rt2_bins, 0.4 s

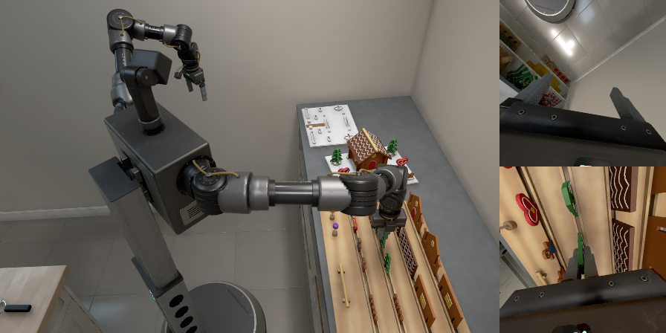R 558 -513 94, 0 0 -100, 76 -65 0, 7. L 441 455 332, 0 0 -100, 0 100 0, 110. Base. Camera -224 -895 1189, 41 62 -67, 78 -62 -10

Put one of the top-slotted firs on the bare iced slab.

0 105 102 184 128 127 105 245 128 128 128 128 128 128 0 128 128 128
